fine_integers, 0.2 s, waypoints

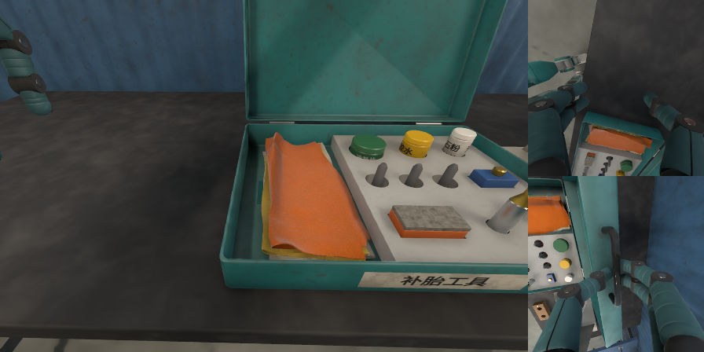R 571 -425 365, 20 -9 -98, 87 -44 22, 5, tips 0 -12 146, 12 10 147, -12 10 146. L 434 79 162, -1 0 -100, 98 -20 -1, 79, tips 0 49 145, 12 -48 147, -12 -47 147. Base. Head -26 37. Camera 186 -38 235, 72 -35 -61, -43 -90 0
57081,-42535,36455,25108,15519,1837,478,0,-1190,14613,1151,1008,14677,-1152,988,14616,43375,7937,16215,-24349,-19836,110,7917,0,4864,14522,1152,-4775,14677,-1151,-4749,14659,0,0,0,-4495,6501

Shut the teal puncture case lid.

56360,-42187,36755,25109,15515,1845,437,0,-1164,14589,1151,1049,14692,-1151,1007,14613,43332,7931,16250,-24352,-19836,107,7944,0,4891,14521,1152,-4812,14676,-1152,-4763,14655,1,2,0,-4489,6500
